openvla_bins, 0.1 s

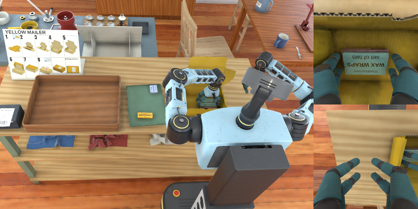R 524 -87 1505, -4 60 80, -100 3 -7, 24, tips 19 -20 131, 19 20 131, -19 20 131, -19 -20 131. L 306 -16 1599, -6 60 80, -100 1 -9, 109, tips 19 63 131, 19 -63 132, -19 -63 132, -19 62 132. Base. Camera 1275, 7 -60 -79

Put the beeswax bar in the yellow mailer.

128 128 128 128 128 128 55 128 128 128 128 128 128 128 128 128 128 128 128 128 122 119 128 128 129 250 128 128 128 128 128 128 128 128 128 128 128 128 128 128 128
